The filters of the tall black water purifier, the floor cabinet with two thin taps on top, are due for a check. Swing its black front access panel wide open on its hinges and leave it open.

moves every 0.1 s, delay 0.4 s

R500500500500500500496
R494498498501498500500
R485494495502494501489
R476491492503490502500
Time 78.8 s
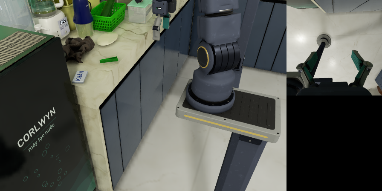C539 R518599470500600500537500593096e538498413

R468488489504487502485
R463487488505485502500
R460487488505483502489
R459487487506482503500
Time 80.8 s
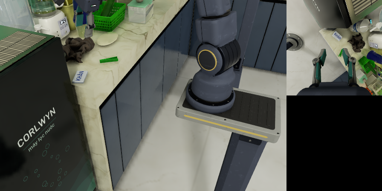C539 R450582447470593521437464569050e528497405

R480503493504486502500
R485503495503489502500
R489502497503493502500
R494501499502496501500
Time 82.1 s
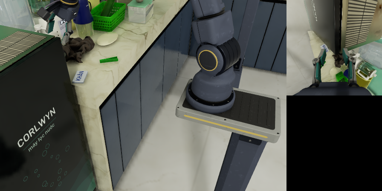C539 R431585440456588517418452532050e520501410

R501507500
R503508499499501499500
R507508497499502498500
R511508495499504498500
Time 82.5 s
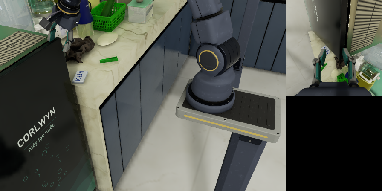C539 R431592439456588517418452532050e517503411

R515508493499505498500
R518508491499505497500
R519507490498506497500
R519507490498506497500
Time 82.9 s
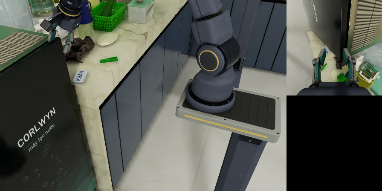C539 R431592439454587519420451533051e518502410

R515506492498504497500
R511504494498503497500
R506498497
R502492499499501497500
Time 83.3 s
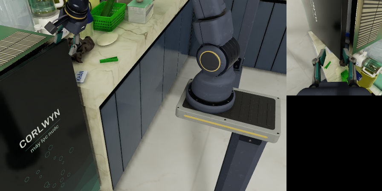C539 R438592435455587522423450539051e521499404

R496489503497501494500
R492491505494501491500
R491496504493501490500
R493500504494501490500
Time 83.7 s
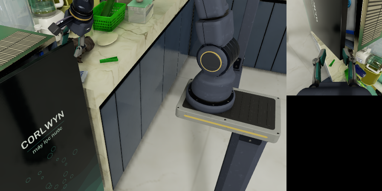C539 R443592433458588524424452543050e524497401

R496500502496500494500
hold
hold
R500501500500500500500
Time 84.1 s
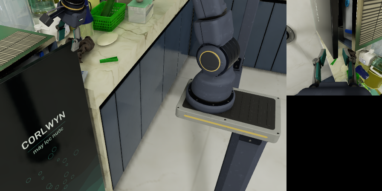C539 R440588434469593518420464547050e520500405

R500501500500500499500
R499506501498500496500
R498511501495500493492
R499513501494501491500
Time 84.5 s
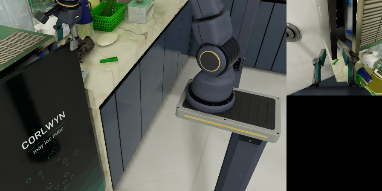C539 R439588435474595515418470549050e518501407

R501512500494501490475
R504509497494502490500
R508505494495503491500
R515502491496505494500
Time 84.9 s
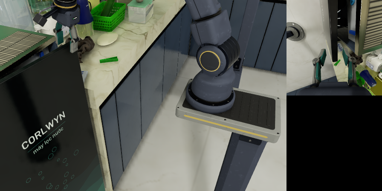C539 R438592435482598510416479550050e515503409

R522501486497508496482
R528501480498511497500
R532500474498512498500
R536500468499514499500
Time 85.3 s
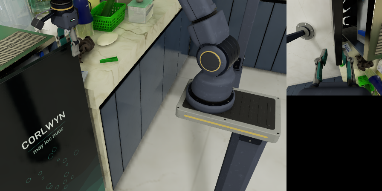C539 R441595434496600503416495554039e509508413

R538500463500516499500
R536500460500516499500
R533500458499516500500
R531500455499516500500
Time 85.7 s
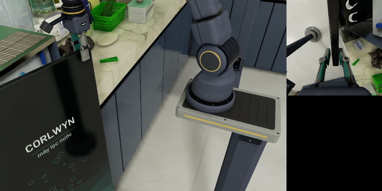C539 R454595424499600500426499568024e516502408

R528500453500516499500
R525500452500516499500
R522500451499516499500
R518499449499516499500
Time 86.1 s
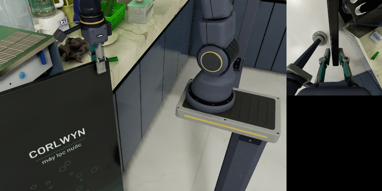C539 R470595406499600500446499584024e529495396

R515499448499516500500
R512500446499516500500
R509500446499516499500
R505500445499516499500
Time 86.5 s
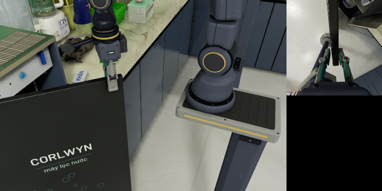C539 R481595385500600501468499595024e540493387

R501500444499516500500
R498500444499516500500
R495499444499516500500
R491499446499516500500
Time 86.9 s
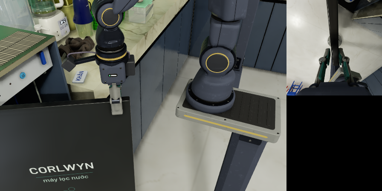C539 R487595362500600501493499600024e542492383

R488500447499516500500
R487500452499514500500
R487500459499512500500
R487500468499510501500
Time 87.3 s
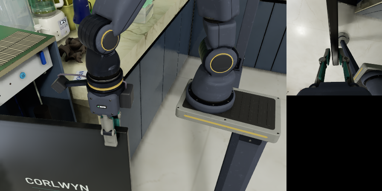C539 R486595337500600501518499598024e530494382

R489500475499508501500
R492500483499506500500
R494500489499504500500
R496500495
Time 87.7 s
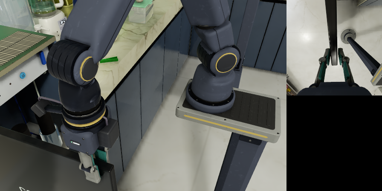C539 R481595318500600501537499593024e516500373

hold
hold
R500500500
R500499500500500500540
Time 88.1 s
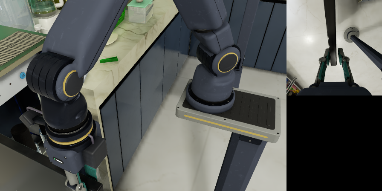C539 R478595311500600501545499589024e511503368

R500494500500500500540
R500487500500500500540e502498505
R500478500500500500540
R501470500500500500540
R504462503500500500540
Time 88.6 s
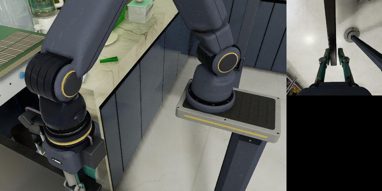C539 R478595311500600500545500589024e511504368

R507458507500500500540
R511461512500500500540
R514467514500500500537
R514475514
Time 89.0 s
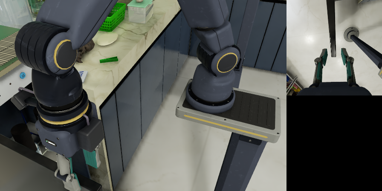C539 R478583311500600500545500589046e514502370

R512483512
R506492507
R502498502
hold
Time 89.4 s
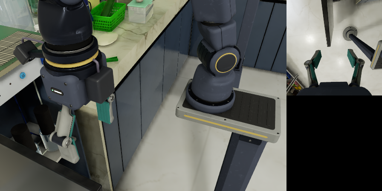C539 R483567316499600499545501589081e525496376

hold
hold
hold
hold
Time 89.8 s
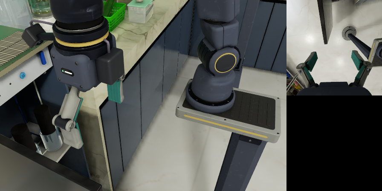C539 R486564319499600500545501589096e530495378

hold
hold
hold
hold
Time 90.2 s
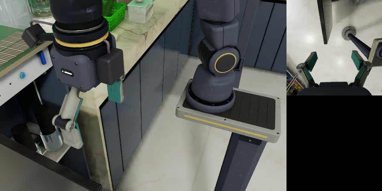C539 R486564319500600500545500589096e530495378

hold
hold
hold
hold
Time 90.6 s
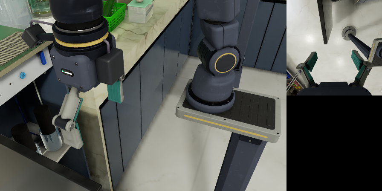C539 R486564319500600500545500589096e530495378

done
